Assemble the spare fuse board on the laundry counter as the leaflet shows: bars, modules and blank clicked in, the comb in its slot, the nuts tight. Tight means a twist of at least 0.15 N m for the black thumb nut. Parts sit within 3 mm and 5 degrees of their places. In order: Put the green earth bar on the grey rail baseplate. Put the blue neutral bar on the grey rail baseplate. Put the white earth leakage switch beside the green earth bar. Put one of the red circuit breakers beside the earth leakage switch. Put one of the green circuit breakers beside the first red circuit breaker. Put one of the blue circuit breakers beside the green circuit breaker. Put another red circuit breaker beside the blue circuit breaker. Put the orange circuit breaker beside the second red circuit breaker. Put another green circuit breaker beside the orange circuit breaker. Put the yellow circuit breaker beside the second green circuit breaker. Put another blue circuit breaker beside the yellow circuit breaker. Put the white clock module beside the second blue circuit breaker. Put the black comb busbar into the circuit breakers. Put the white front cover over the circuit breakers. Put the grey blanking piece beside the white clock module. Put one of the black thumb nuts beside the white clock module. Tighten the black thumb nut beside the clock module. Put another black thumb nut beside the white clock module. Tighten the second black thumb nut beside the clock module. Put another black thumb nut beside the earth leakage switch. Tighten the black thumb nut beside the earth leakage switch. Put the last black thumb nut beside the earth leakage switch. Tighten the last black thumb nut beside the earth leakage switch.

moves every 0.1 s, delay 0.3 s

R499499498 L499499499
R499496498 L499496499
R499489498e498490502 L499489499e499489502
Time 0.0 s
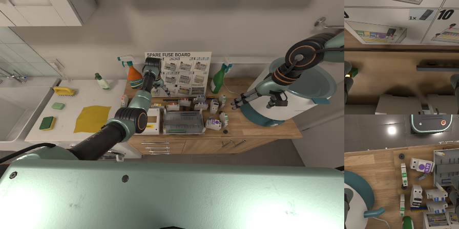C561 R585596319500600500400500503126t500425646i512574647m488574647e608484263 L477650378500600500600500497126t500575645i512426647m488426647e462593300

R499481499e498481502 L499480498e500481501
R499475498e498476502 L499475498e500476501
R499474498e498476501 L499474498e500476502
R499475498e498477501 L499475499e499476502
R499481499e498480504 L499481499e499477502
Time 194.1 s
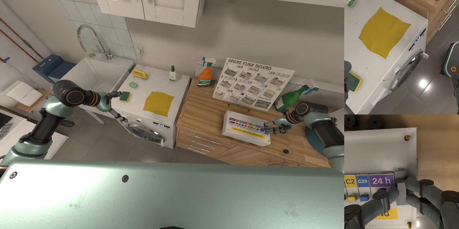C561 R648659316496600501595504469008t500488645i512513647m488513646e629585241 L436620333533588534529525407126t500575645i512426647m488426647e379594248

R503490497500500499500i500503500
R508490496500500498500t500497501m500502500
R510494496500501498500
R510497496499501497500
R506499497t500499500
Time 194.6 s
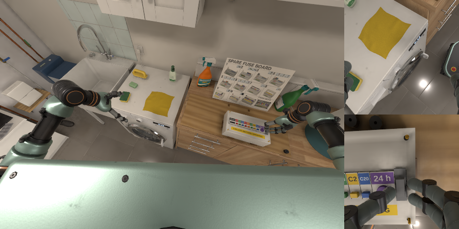C561 R649656316497600501595503469016t500484645i512516647m488516647e630582240 L436620333533588534529525407126t500575645i512426647m488426647e379594248

R502499498
hold
hold
R499502498
R499506498501500500500
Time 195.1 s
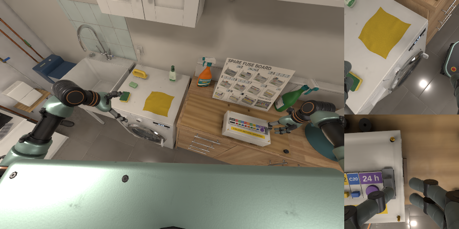C561 R653655315500600500595500468019t500481645i512518647m488518647e631580240 L436620333533588534529525407126t500575645i512426647m488426647e379594248

R499508499
R500507499
R500508499
R501510499t500498501
R502510499
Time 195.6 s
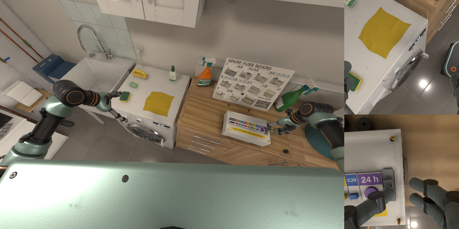C561 R653657315500600501595500468019t500482645i512518647m488518647e631582240 L436620333533588534529525408126t500575645i512426647m488426647e379594248

R502508498t500496502
R502504498t500495503
R502500498t500494503
R502495498t500494503
R500492499
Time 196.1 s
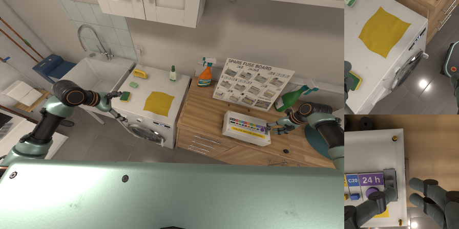C561 R653658315500600501595501468017t500484644i512518647m488518647e631583241 L436620334534588534529525408126t500575645i512426647m488426647e380594249

R499492499t500498501
R498495498500500500500t500502499
hold
R500498499
hold
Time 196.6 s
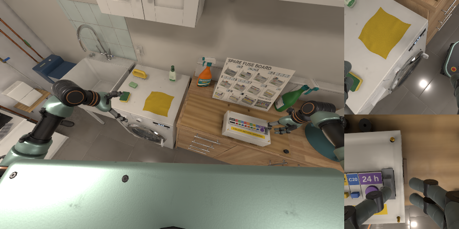C561 R653655315500600500595500468023t500478647i512518647m488518647e631580239 L436620333533588534529525407126t500575645i512426647m488426647e379594248

R501502500t500501500
R500506500
R499507499
R499507499
R500509498499501499500
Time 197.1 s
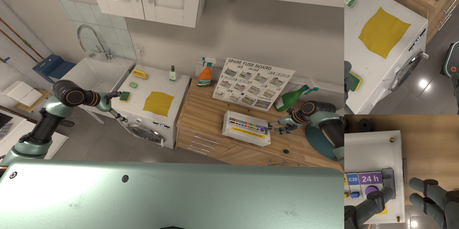C561 R653656315500600500595500468020t500480646i512518647m488518647e631580240 L436620333533588534529525407126t500575645i512426647m488426647e379594248

R501512498
Rt500498501
hold
R504505497t500496503
R504499497t500495503
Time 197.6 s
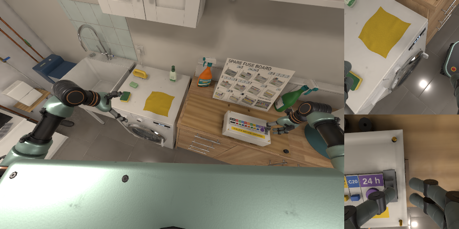C561 R654658316500600500595500467017t500484644i512518647m488518647e631584242 L437621334534588534529525408126t500575645i512426647m488426647e381594249

R503495498t500495503
R501492498
R498492498t500499500
Rt500502499
hold
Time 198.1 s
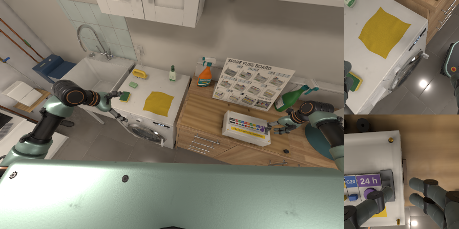C561 R653656315500600499594500467022t500479647i512518647m488518647e630581240 L436620333533588534529525407126t500575645i512426647m488426647e379594248

hold
R500496499t500497500i500504500m500504500
R501494499t500496500i500505500m500505500
R500495499
hold
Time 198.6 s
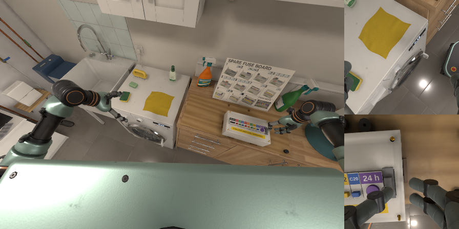C561 R653655315500600499594499467021t500480646i512518647m488518647e631581240 L436620333533588534529525407126t500575645i512426647m488426647e379594248

hold
hold
R500499499 B500500499
B501500489
B504498472
B507497454
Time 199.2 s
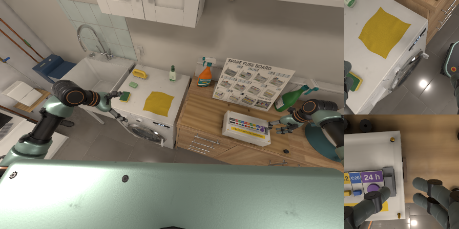C561 R653654315500600499594499467029t500476646i512523647m488523647e632579240 L436620333533588534529525407126t500575645i512426647m488426647e379594248

B509496443
B510496440
B509496445
B507497459
B503498477
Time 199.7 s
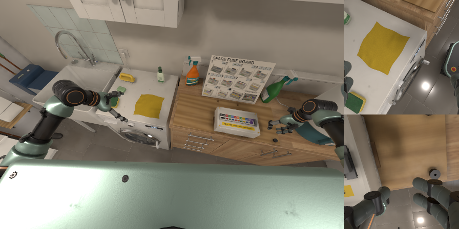C561 R653654315501600499594499467029t500476646i512523647m488523647e631580243 L436620334533588534529525408126t500575645i512426647m488426647e379594245

hold
hold
hold
hold
hold
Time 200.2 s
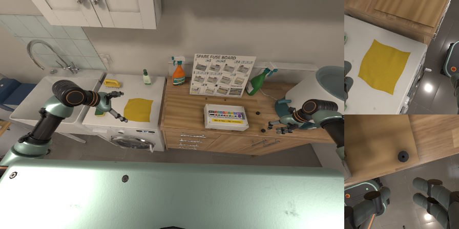C561 R653654315500600500594500467029t500476646i512523647m488523647e632579239 L436620333533588534529525407126t500575645i512426647m488426647e378593248

hold
hold
hold
hold
hold
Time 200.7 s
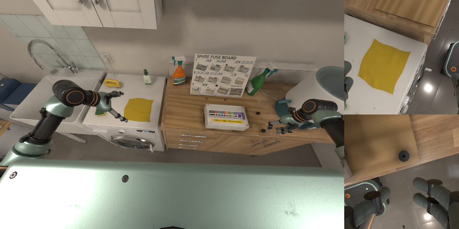C561 R653654315500600499594500467029t500476646i512523647m488523647e632579240 L436620333533588534529525407126t500575645i512426647m488426647e379594248

R500500500500494500500
R500502500500486500500
R501504501500473500500
R502505502500460500500
R502506503500451500500
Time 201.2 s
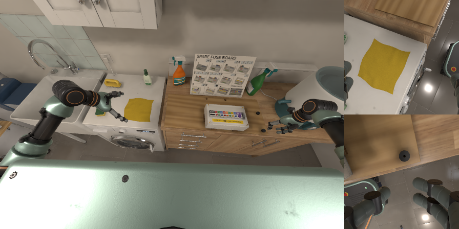C561 R653654315500600499596500473029t500476646i512523647m488523647e632580240 L436620333533588534529525407126t500575645i512426647m488426647e379594248

R503506503500447500500
R503506503500446500500
R503507503500445500500
R503507503501445500500
R503506503501446500500
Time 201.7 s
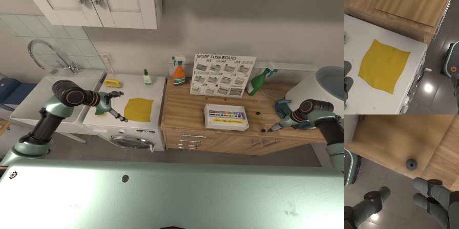C561 R655657317500600499588500548029t500476646i512523647m488523647e629584243 L436620333533588534529525408126t500575645i512426647m488426647e379594248

R503506503500446500500
R502506503500444500500
R502506504500444500500
R503506504501445499500
R502507503501448499500
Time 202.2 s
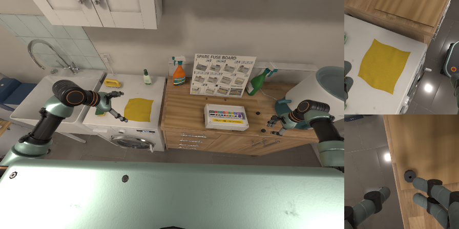C561 R656661319500600500509500600029t500476646i512523647m488523647e626588246 L436620333533588534529525408126t500575645i512426647m488426647e379594248

R503506502500453499500
R502504501500466500500
R500502501500478500500
R500501499500490500500
hold
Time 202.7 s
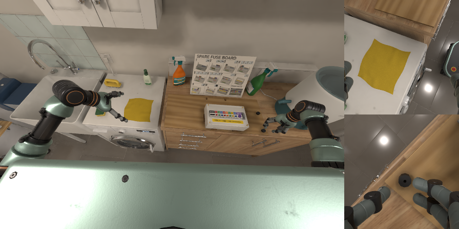C561 R658665321500600500427500569029t500476646i512523647m488523647e623591250 L436620333533588534529525407126t500575645i512426647m488426647e379594248

hold
hold
R500505501
R500512503
R499522503
R499527502500500499500
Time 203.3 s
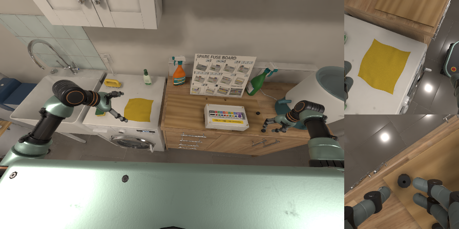C561 R658666321500600500419500559029t500476646i512523647m488523647e623592252 L436620333533588534529525407126t500575645i512426647m488426647e379594248

R499523500
R499514500
hold
R499501498
hold
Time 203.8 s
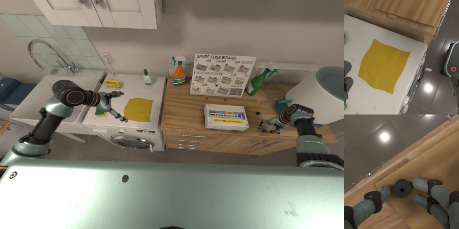C561 R658677322500600500419500559029t500476646i512523647m488523647e617596258 L436620333533588534529525407126t500575645i512426647m488426647e379594248

hold
Rt500505500i500496500m500496500
Rt500506500i500495500m500495500
Rm500495500
Rt500507499i500494500m500495500
Rt500504499i500498500m500499500
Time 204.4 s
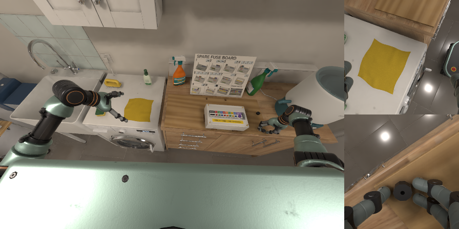C561 R659678323501600500419501559028t500477646i512522647m488521647e617596259 L436620333533588534529525407126t500575645i512426647m488426647e379594248

R498501500t500508497i500496498m500496498
Rt500512495i500493497m500493497
Rt500513495i500492497m500492497
R499499499t500511497
R499495499t500510497
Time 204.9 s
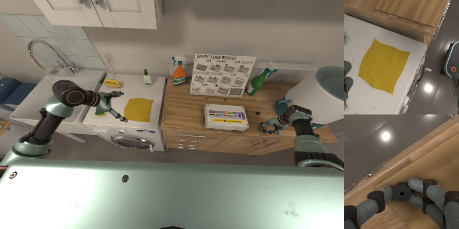C561 R659678323501600500419501559017t500482645i512516646m488516646e617596259 L436620333533588534529525408126t500575645i512426647m488426647e379594248

R498489499501498500500
R493480500501490500500m500492498
R485473500500480500500
R475469502500465500500
R465469503500452500500
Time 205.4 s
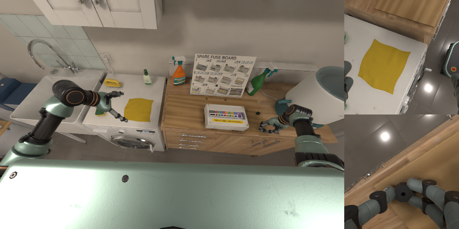C561 R658676323501600500418500558014t500484645i512515646m488515646e618596257 L436620333533588534529525407126t500575645i512426647m488426647e379594248

R461470504500445500500
R458470504500441500500
R457475504499440500500
R458482504499441501500
R460490504499443501500
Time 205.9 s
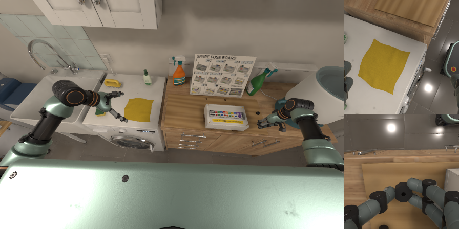C561 R645662324501600501400501495014t500484645i512515646m488515646e622594248 L436620333533588534529525407126t500575645i512426647m488426647e379594248

R465496504500449500500
R474499502500463500500
R483499501500477501500
R492499500500489501500
R498499499500496500500
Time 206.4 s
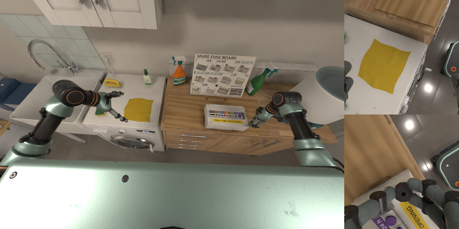C561 R624654327501600500452500412014t500484645i512515646m488516646e618598247 L436620333533588534529525407126t500575645i512426647m488426647e379594248

hold
R500499499
Rm500491496
hold
R502500498
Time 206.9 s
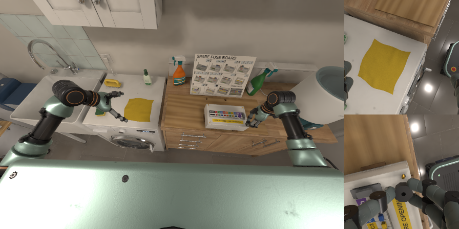C561 R619654327500600500473500404014t500484645i512515646m488516646e616600248 L436620333533588534529525407126t500575645i512426647m488426647e379594248

R506503497
R507505496
R506505496
R504504497
R502503498
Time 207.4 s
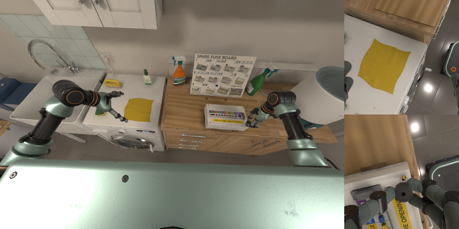C561 R621655327500600500472500404014t500484645i512515646m488515646e616600248 L436620333533588534529525407126t500575645i512426647m488426647e379594248

R500503499
R499504499
R499503499
R500503499t500507497i500496499m500492497
R500502499t500506498i500498500m500493498
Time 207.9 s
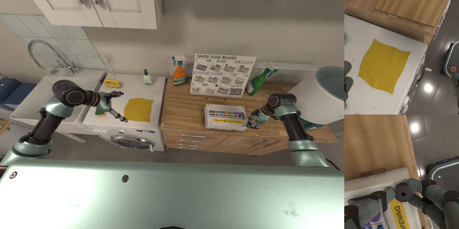C561 R622657326500600500472500404014t500484645i512514646m488515646e616600247 L436620333533588534529525407126t500575645i512426647m488426647e379594248

hold
Ri500497499
Rm500493498
hold
R500500499
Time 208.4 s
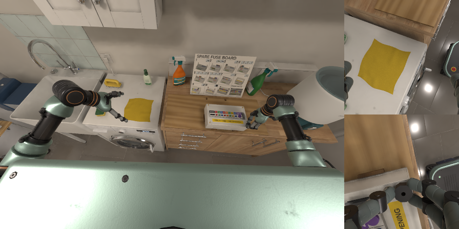C561 R622659326500600500472500404015t500484645i512515646m488516646e615601247 L436620333533588534529525407126t500575645i512426647m488426647e379594248

R500502499
R500503498500512500500
R500501498500535500500
R501500498500551501500t500507497i500496499m500492497
R501500497500558501500t500509497i500495499
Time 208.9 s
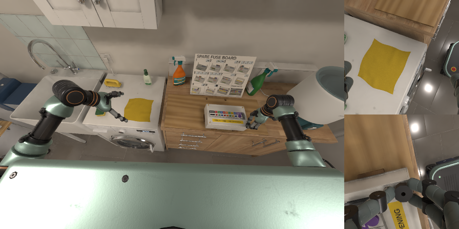C561 R622659326500600500472500404015t500484645i512515646m488516646e615601247 L436620333533588534529525407126t500575645i512426647m488426647e379594248

R500500497500557500500t500510496i500494498m500491496
R500500497500559500500
R500500497500559500500m500491497
R499500497500559500500m500492497
R499500497499558501500
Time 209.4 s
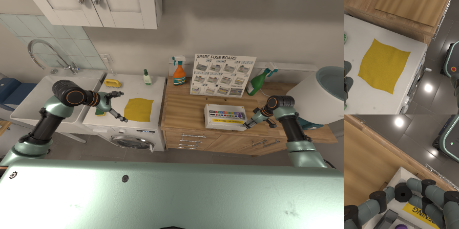C561 R622660326500600500411500455014t500484645i512514646m488515646e616601246 L436620333533588534529525407126t500575645i512426647m488426647e379594248

R499499497499557501500
R498499497500558501500
R498500498500559500500
R498500498500559500500
R497499498499558501500
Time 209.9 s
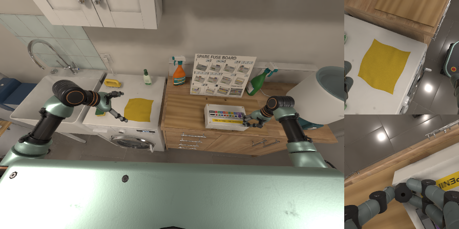C561 R622660325500600500416500555014t500484645i512514646m488515646e616601246 L436620333533588534529525407126t500575645i512426647m488426647e379594248

R497499499500559501500
R497500500500559501500
R497499500500558500500
R498499500500558500500
R498499500500558501500
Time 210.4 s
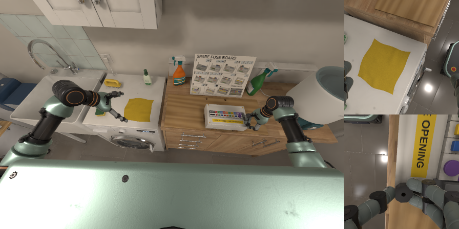C561 R622660325500600500506500600014t500484645i512515646m488516646e616601245 L436620333533588534529525407126t500575645i512426647m488426647e379594248

R498499501500559501500
R499499501500559501500
R499499501500558501500
R499499501500557500500
R500499501500557500500
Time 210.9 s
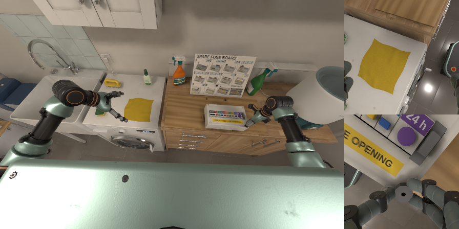C561 R621660326500600500589500545014t500484645i512515646m488516646e615601246 L436620333533588534529525407126t500575645i512426647m488426647e379594248

R500499501500558501500
R501499500500557501500
R501499500500558500500
R501499500500559500500
R501499499500546500500
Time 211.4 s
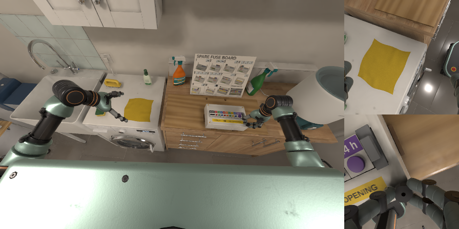C561 R621660327500600500584500446014t500484645i512515646m488516646e615602247 L436620333533588534529525407126t500575645i512426647m488426647e379594248

R501499499500525500500
hold
hold
hold
R499499499500498500500t500504498i500497499m500495498
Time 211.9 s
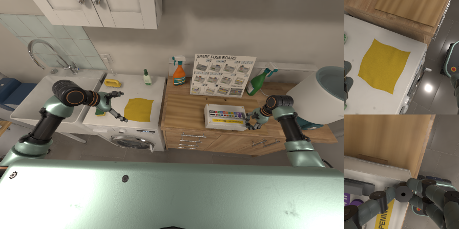C561 R622660327500600500517500402014t500484645i512515646m488516646e615601247 L436620333533588534529525407126t500575645i512426647m488426647e379594248

R499498498500492500500t500501500i500499500m500499500
R498498498500474500500t500499500i500502500m500502500
R498499498501455500500t500498500i500503500m500503500
R498499498501444500500t500497500i500504500m500504500
R500499498500442500500
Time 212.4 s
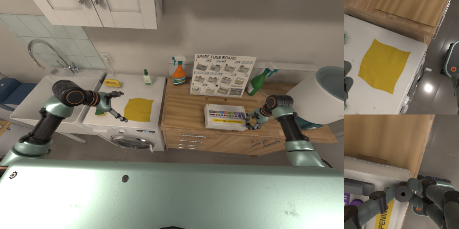C561 R622660326500600500521500402015t500483645i512515646m488516646e615601247 L436620333533588534529525407126t500575645i512426647m488426647e379594248

R500499498500441500500
R500499499500441500500t500499500
R500499499501442500500t500498500i500501500
R500499498501443500500m500501500
R500499497501441499500i500501500
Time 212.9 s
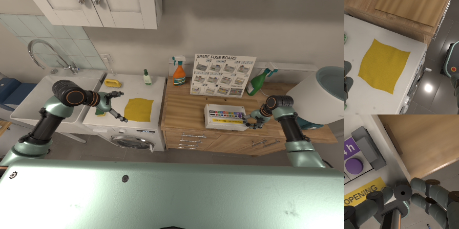C561 R621660326500600500591500459023t500480645i512520646m488520646e615601247 L436620333533588534529525407126t500575645i512426647m488426647e379594248

R500499498500442499500i500501500
R500499498500442499500
R500499499500442500500
R500499499500443500500
R501499499501441500500
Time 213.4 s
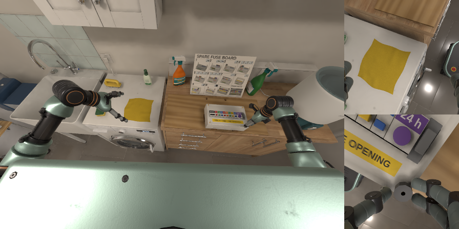C561 R621660326500600500582500558026t500478646i512521646m488521646e615601246 L436620333533588534529525407126t500575645i512426647m488426647e379594248

R501499499501441500500
R501499499500441500500
R500499499500443499500
R500499499501442499500
R500499499501442500500
